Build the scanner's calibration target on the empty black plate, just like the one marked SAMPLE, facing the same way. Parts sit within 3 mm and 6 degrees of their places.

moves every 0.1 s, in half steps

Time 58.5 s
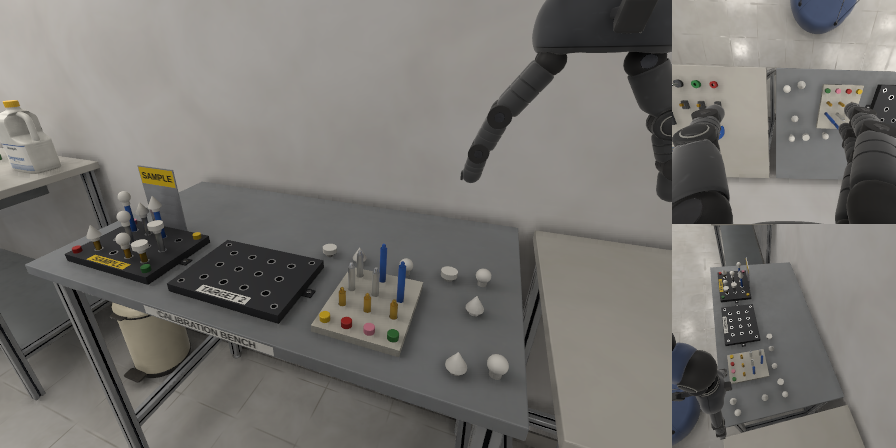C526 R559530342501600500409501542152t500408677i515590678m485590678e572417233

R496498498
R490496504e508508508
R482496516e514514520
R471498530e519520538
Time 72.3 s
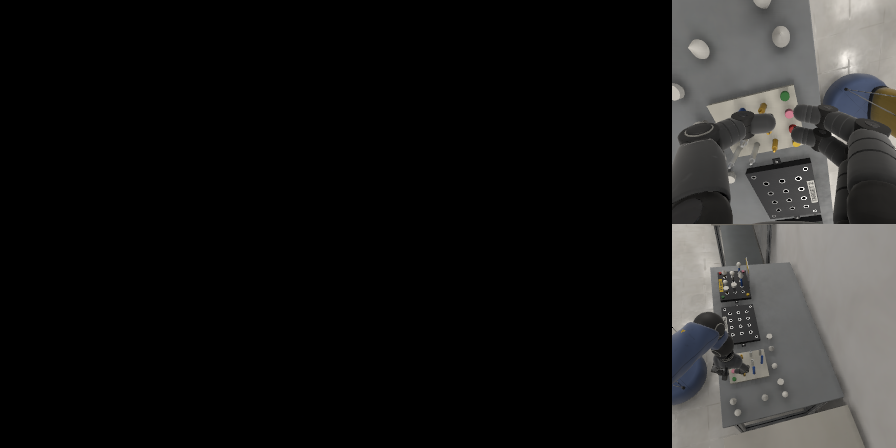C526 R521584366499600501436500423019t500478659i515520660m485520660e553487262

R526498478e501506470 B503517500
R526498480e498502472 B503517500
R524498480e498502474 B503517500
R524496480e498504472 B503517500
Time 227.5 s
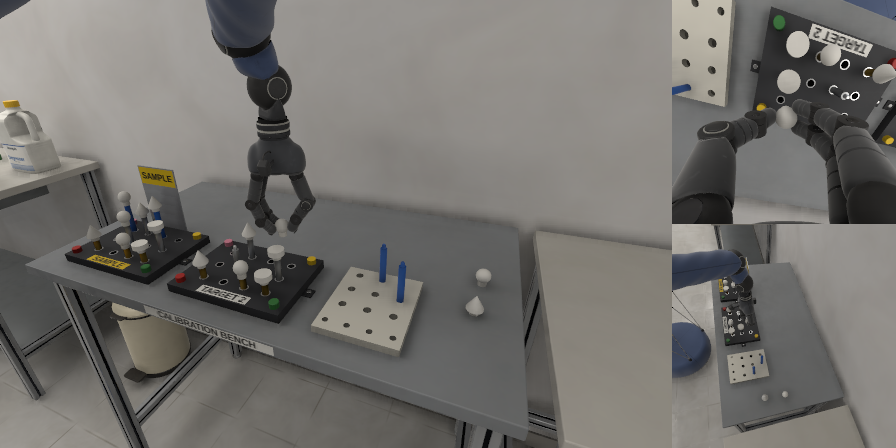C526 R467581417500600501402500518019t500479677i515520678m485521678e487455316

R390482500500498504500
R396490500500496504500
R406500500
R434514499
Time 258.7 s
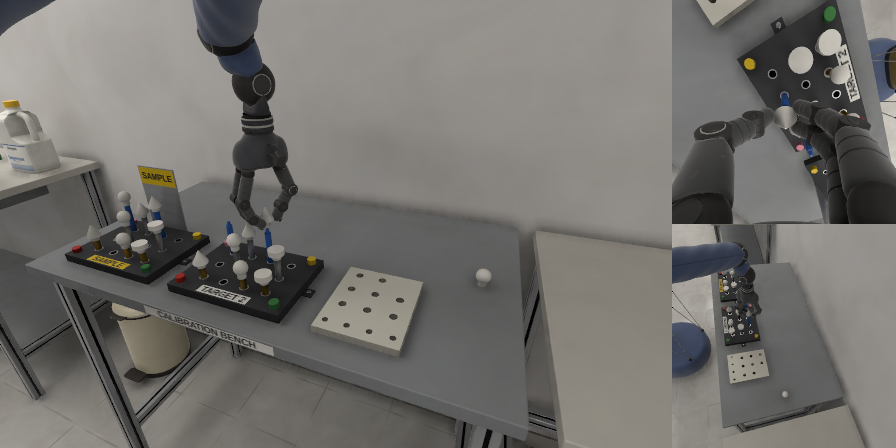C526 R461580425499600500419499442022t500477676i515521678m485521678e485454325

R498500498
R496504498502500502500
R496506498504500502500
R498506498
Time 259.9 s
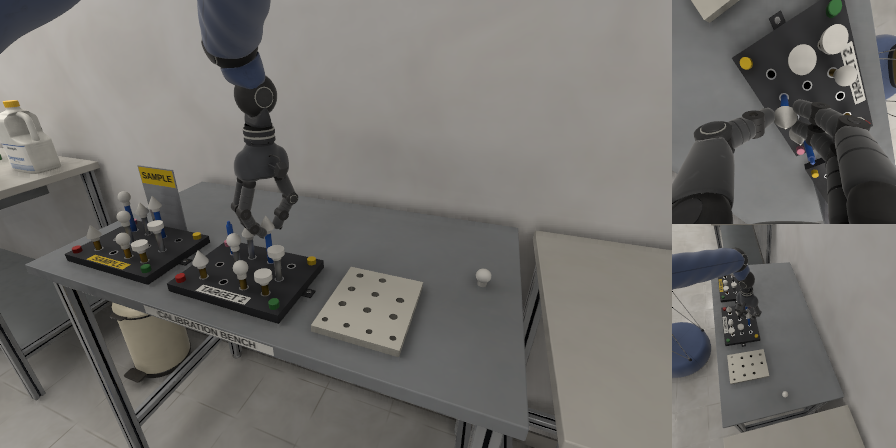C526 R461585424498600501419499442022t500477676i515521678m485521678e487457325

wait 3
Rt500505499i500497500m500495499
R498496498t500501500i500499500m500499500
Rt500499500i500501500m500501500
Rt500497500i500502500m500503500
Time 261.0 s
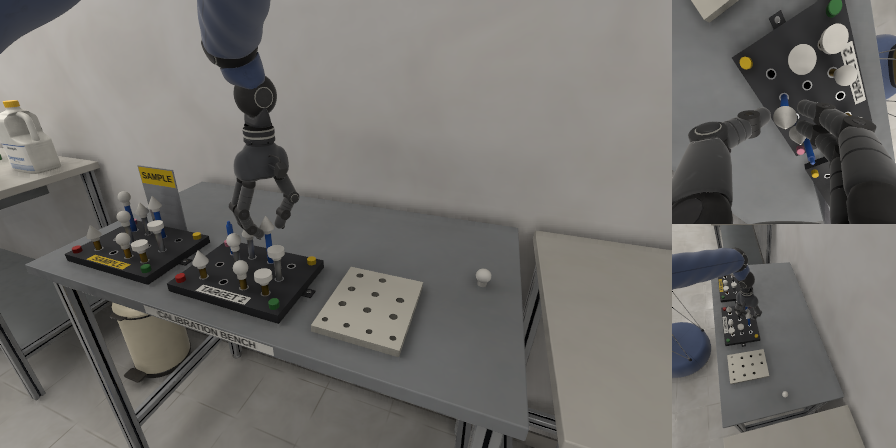C526 R461585424498600501419499442035t500471677i515528678m485529679e487457325

hold
Ri500501500
R498490500t500499500
R498476500
R502456498t500501500i500499500m500499500
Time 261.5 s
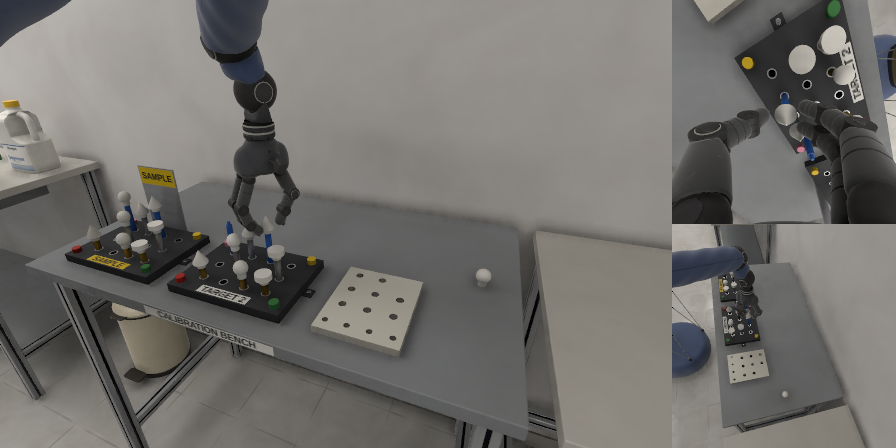C526 R461582424498600501419499442036t500470677i515528678m485529678e487456324

R510436496t500505499i500496499m500497499
R532432493t500501500i500499500m500499500e497486470
R564452487m500499500e505500468
R590478486e510512472
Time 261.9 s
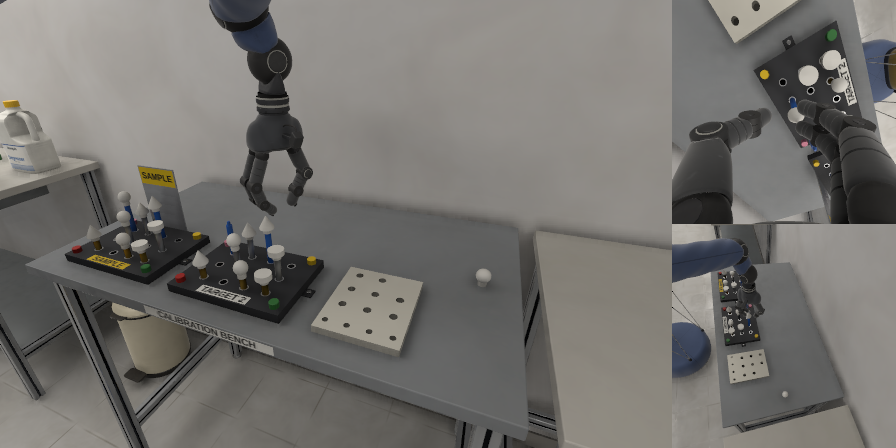C526 R471571422498600501419499442033t500472676i515527678m485527678e486453317

R600496484e512518478
R602506484e512520484
R598512484498500496500e512520490
R596516482
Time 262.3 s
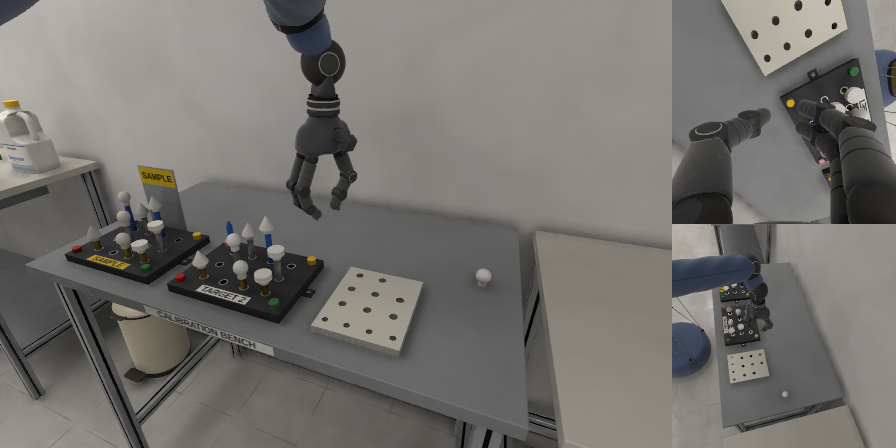C526 R494573419497600501419498442033t500471677i515527678m485527678e488457312

R596518482
R598518482
R600518484
R600518484500500496500e514524508
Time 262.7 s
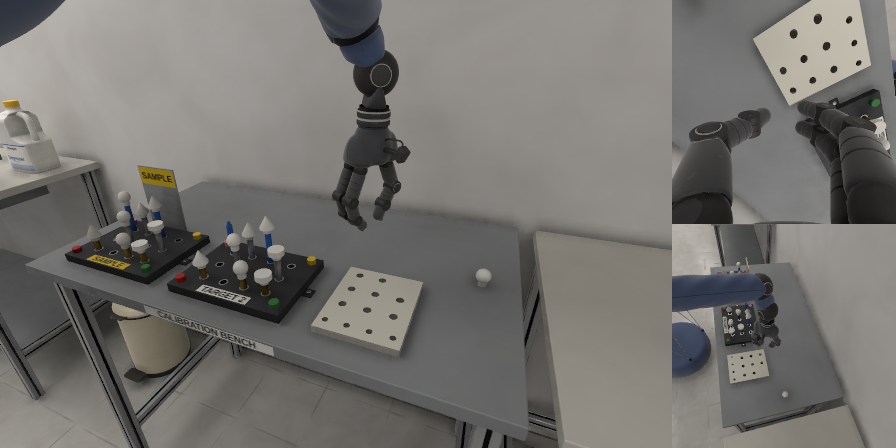C526 R517577415497600500419498442033t500471677i515527678m485527678e490460312

R598518482
R598520482
R600518482
R598518484
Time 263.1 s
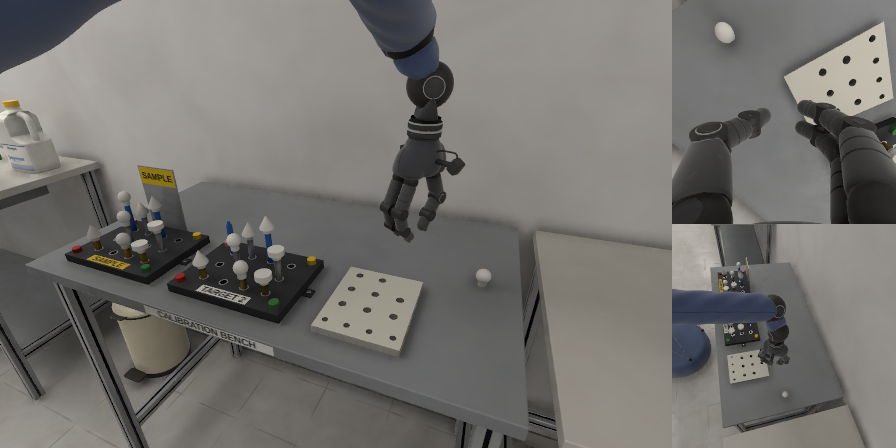C526 R539582411498600500419498441033t500471677i515527678m485527678e492464314

R598518482500500496500
R598520482e511534536
R598524482
R592528484
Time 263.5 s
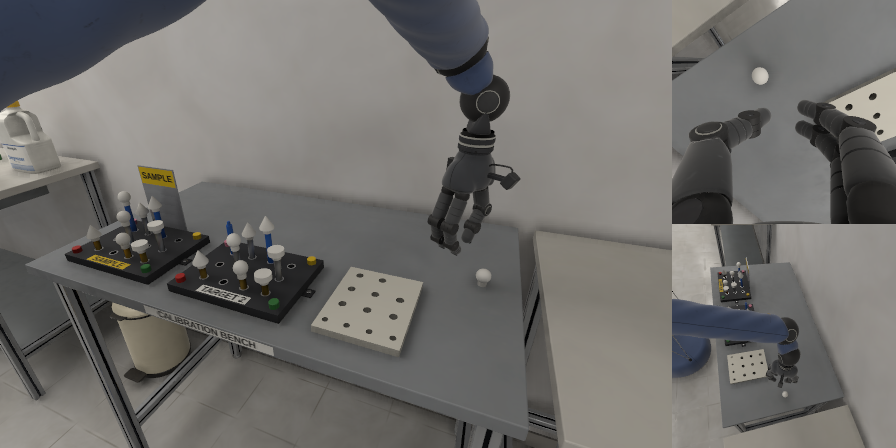C526 R561587407498600500419499441033t500471677i515527678m485527678e494469321

R582532485500500496500
R564532487
R540528493
R518522496
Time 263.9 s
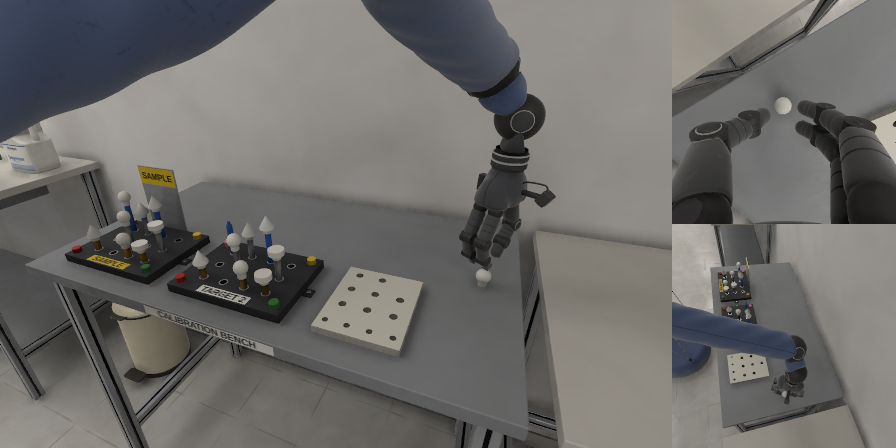C526 R574594405499600500419499441033t500471677i515527678m485527678e495475329

R504514498
R498506498
hold
hold
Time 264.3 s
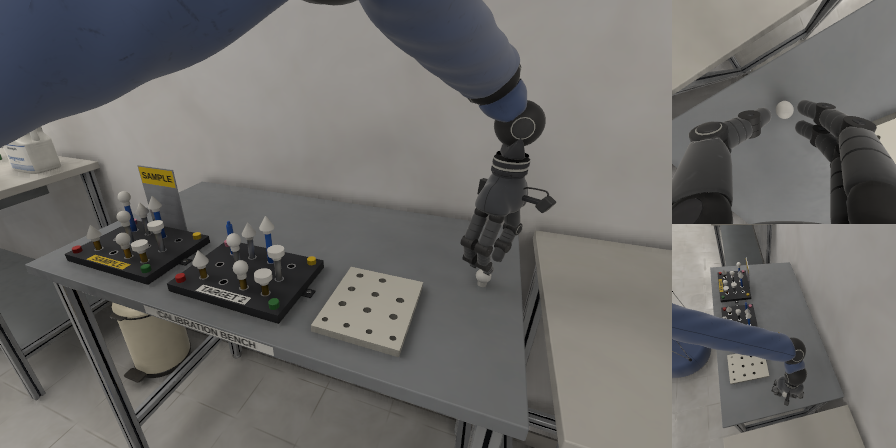C526 R575596405500600500419500441033t500471677i515527678m485527678e496477329

R496514504
R494530506
R494536504
R496532500t500504500i500496500m500497500
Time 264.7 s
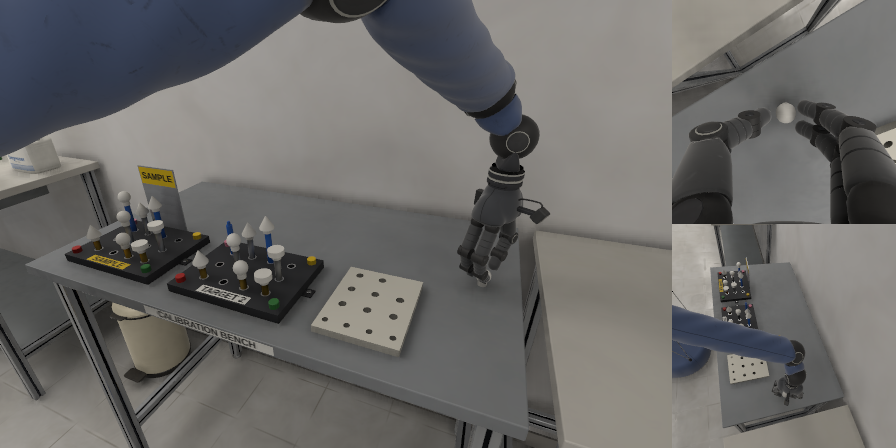C526 R574603406500600500419500441033t500471677i515527678m485527678e497480331

R496520498t500505500i500495500m500496500
R496508498t500505500i500495500m500496500
Rt500505500i500495500m500496500
Rt500505500i500495500m500496500
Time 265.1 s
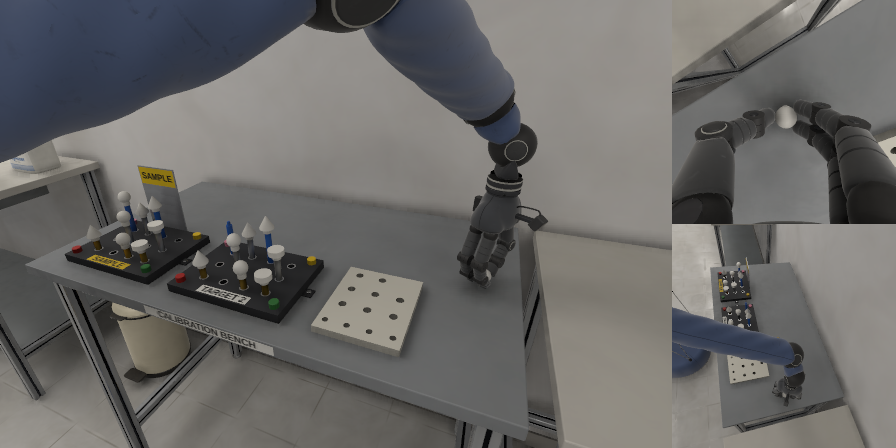C526 R574606406500600500419500441021t500478677i515521678m485522678e497481331

Rt500502500i500495500m500496500
Ri500499499m500499500
Rt500505498i500497498m500498499
Rt500508497i500495498m500496498
Rt500508497m500495498
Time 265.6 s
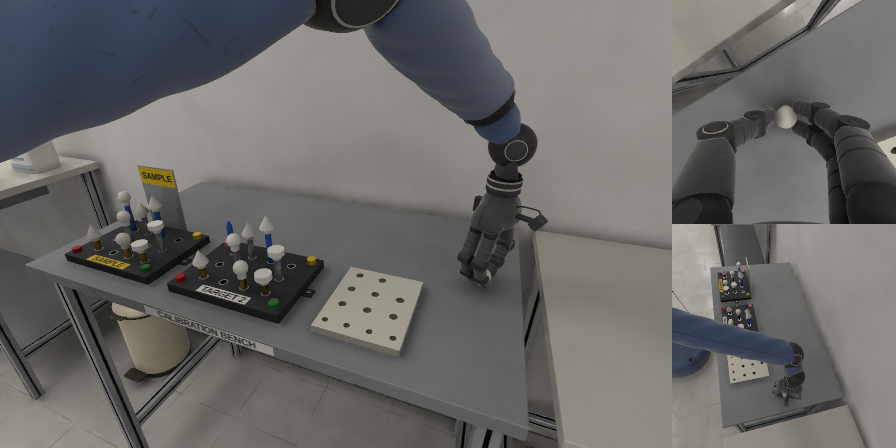C526 R574606406500600500419500441020t500479676i515520678m485522678e497481331

Rt500508497i500494498
R496494498
R494480500
R486462502e498496502
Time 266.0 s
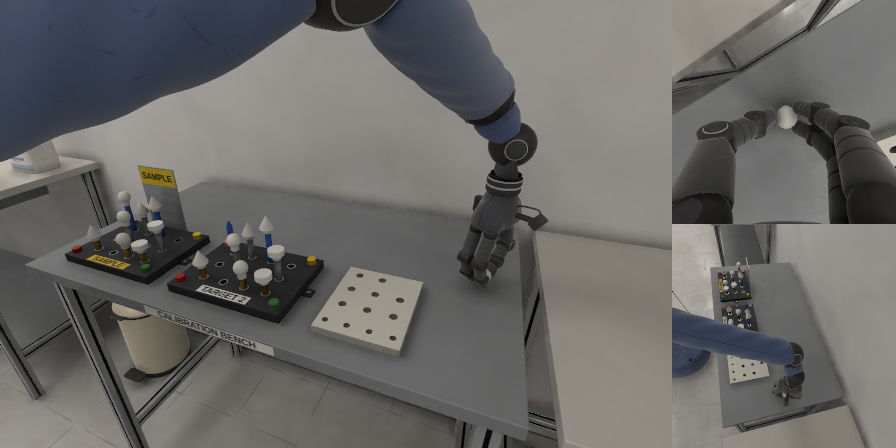C526 R574605406500600500419500441019t500479676i515520678m485522678e497481330

R458446507e496482490
R430442513
R408446518
R398456520
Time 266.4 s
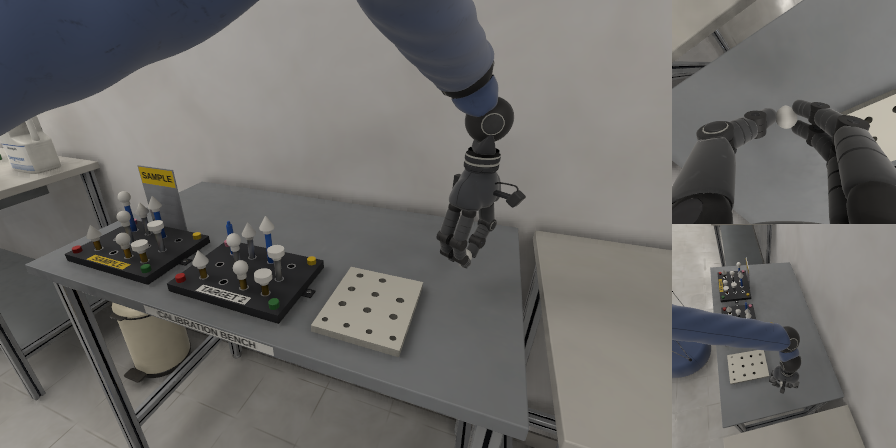C526 R561594409500600501419501441019t500479676i515520678m485522678e495473323

R394464522
R392468522e494484488
R392470520e494486490
R392472520e494486496
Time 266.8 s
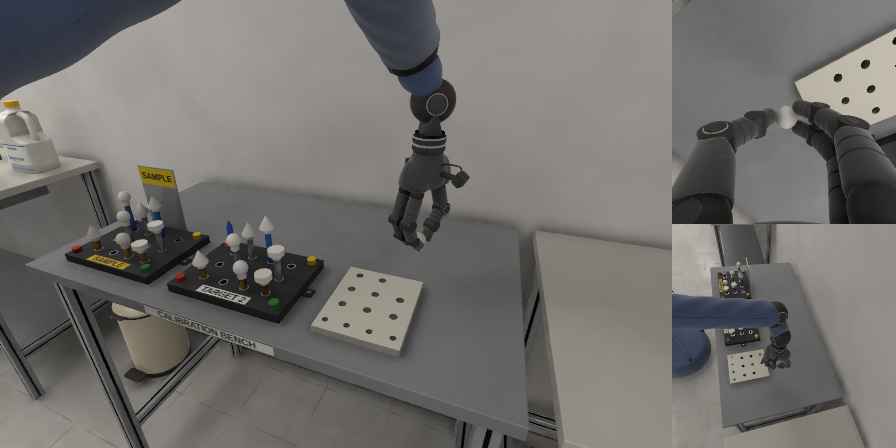C526 R538587414501600500419501441019t500479676i515520678m485522678e493467317

R390474522e494486502
R390472522e494488506
R390474520e492488508
R390474520e490486512
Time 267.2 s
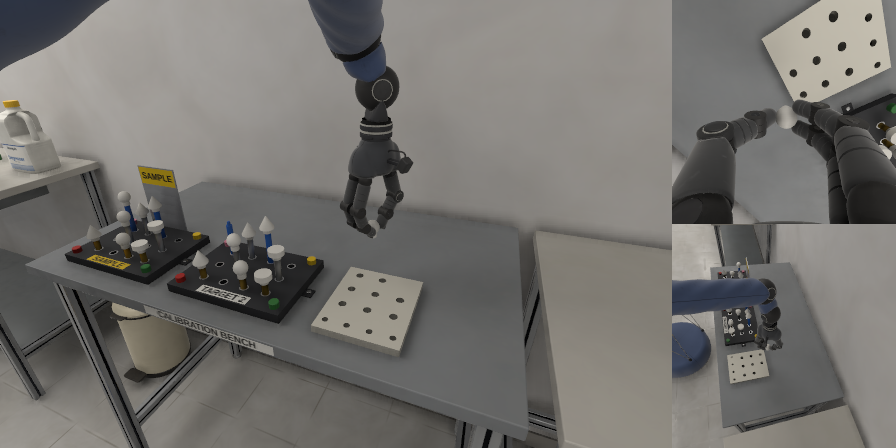C526 R514582419501600500419501441019t500479676i515520678m485522678e491462315

R392472522e490484518
R392472522e490484522
R390472522498500504500e488484524
R392474520e488484526
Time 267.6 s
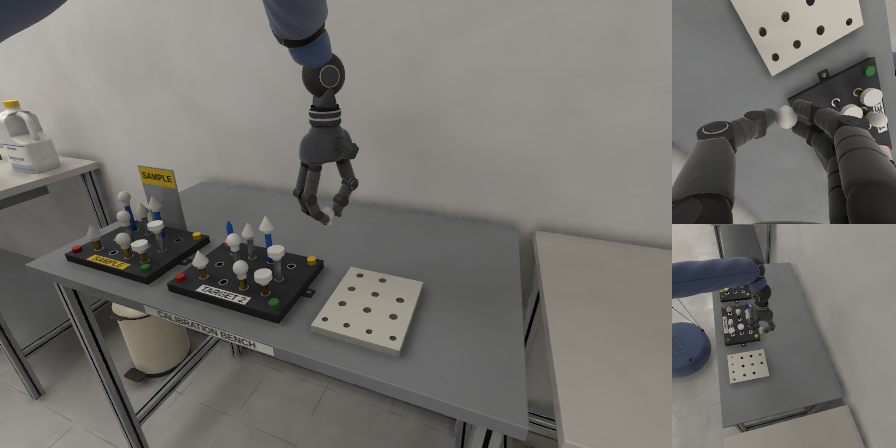C526 R491577424501600500419500442019t500479676i515520678m485522678e488457319

R392474520e486482528
R390474520e483482530
R390474522e481482534
R390476522e481482538
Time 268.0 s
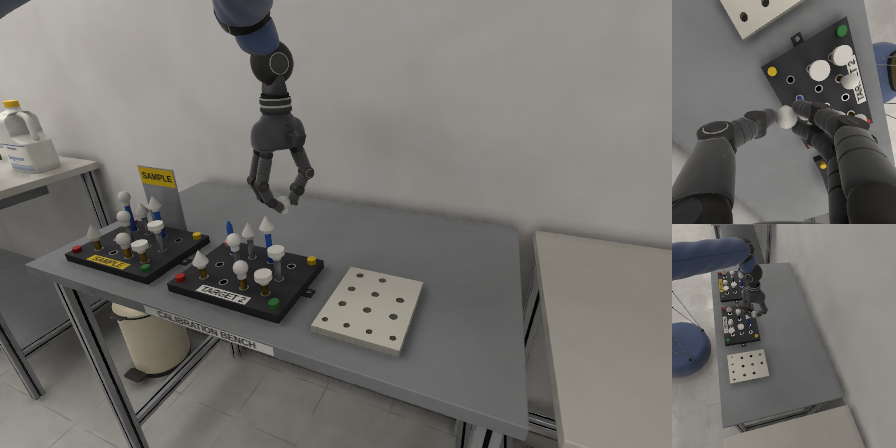C526 R468572428500600500419500442019t500479676i515520678m485522678e483452325

R390482522e481484542
R390490522e481488546
R398504520e483496550
R412520516
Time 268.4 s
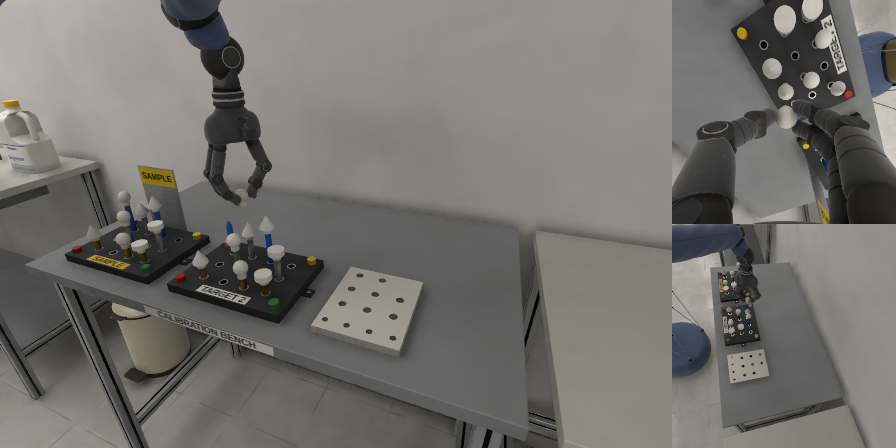C526 R445570433501600499419500442019t500479676i515520678m485522678e478447335

R444532511
R474532506
R490524500
R494512498
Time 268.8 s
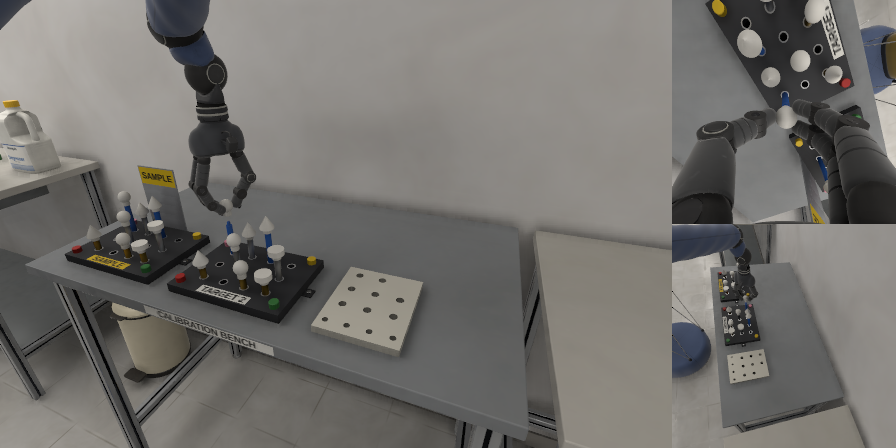C526 R437577435500600499419499442019t500479676i515520678m485522678e477449341

R496502500
hold
hold
hold
R498498498
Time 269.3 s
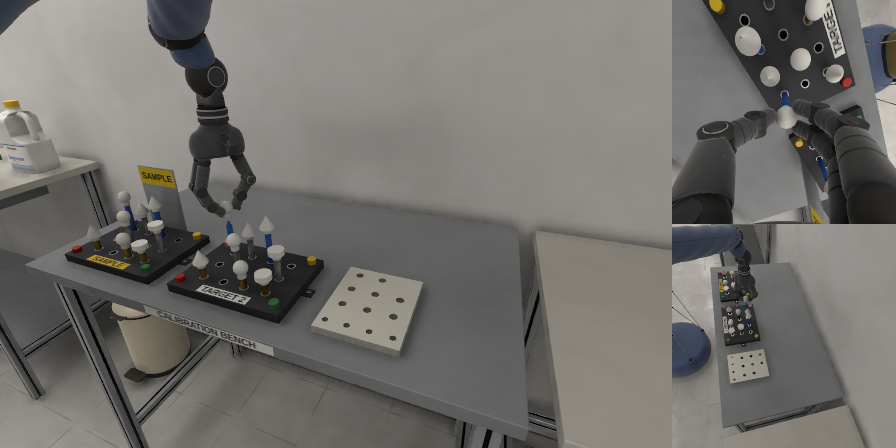C526 R437578435499600499419499441019t500479676i515520678m485522678e477449342

hold
R498498498
R498498498
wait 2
R496500498
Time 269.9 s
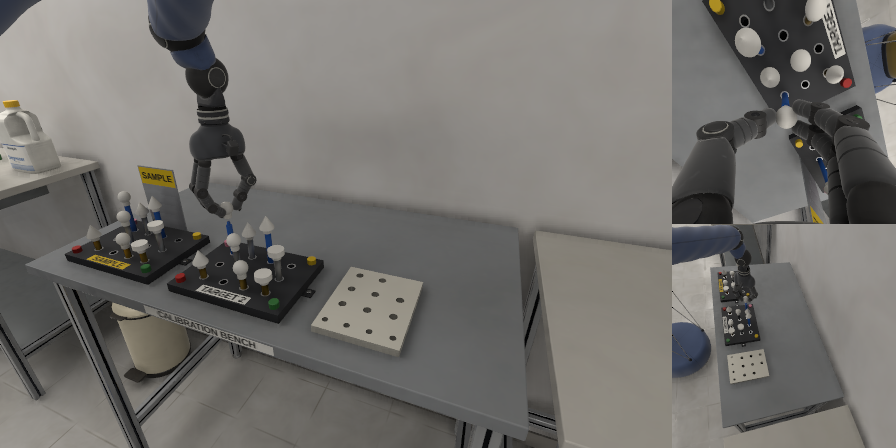C526 R437578435499600499419499441019t500479676i515520678m485522678e478450341

R496504498500500502500t500507498m500494498
R498508498
R498508498502500502500
R496506500
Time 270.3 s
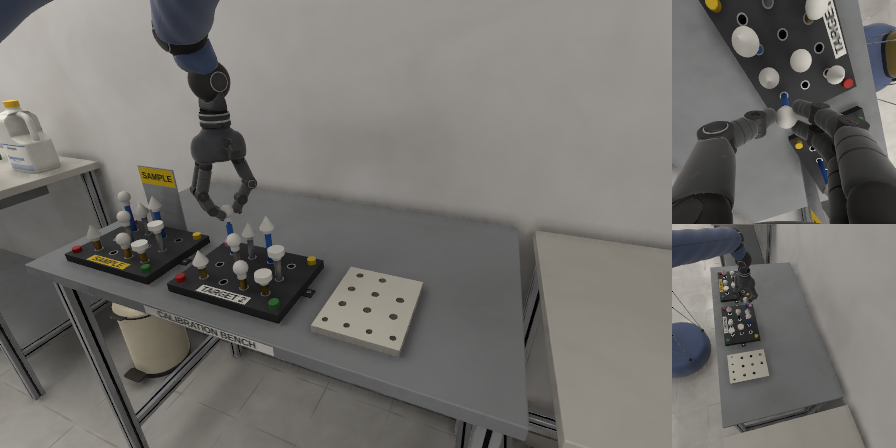C526 R437580435498600500419498441019t500479676i515520678m485521677e479451341

R498504500
R498504500
R496506498
R496506498
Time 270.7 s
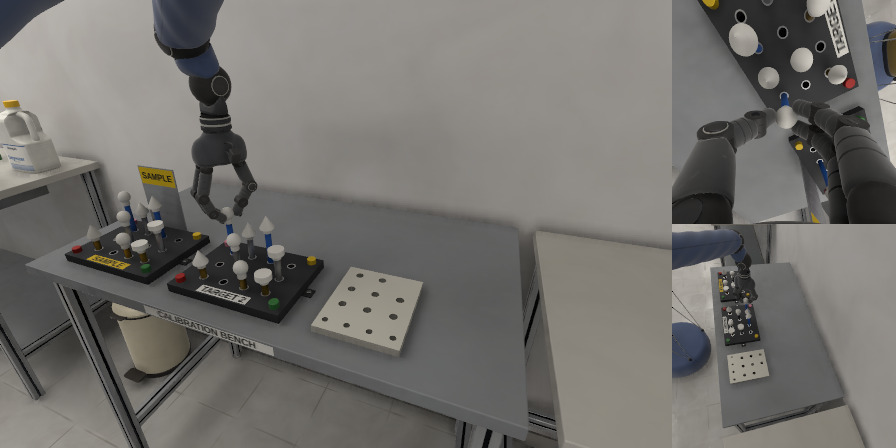C526 R437582435498600500419498441019t500479676i515520678m485521677e479452342

R498504500
R498502500
hold
hold
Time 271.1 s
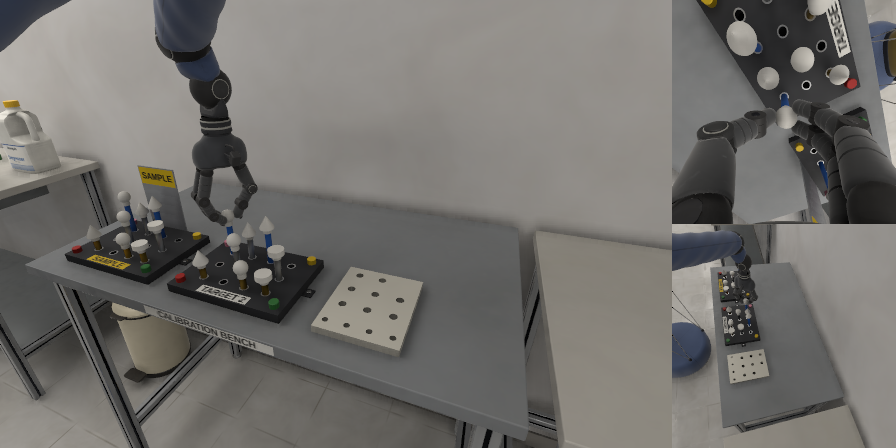C526 R437583435498600500419498441019t500479676i515520678m485521677e479452342

Rt500505498i500495499m500495499
Rt500502499i500498499m500498499
Rt500499500i500501500m500501500
Rt500498500i500502500m500502500
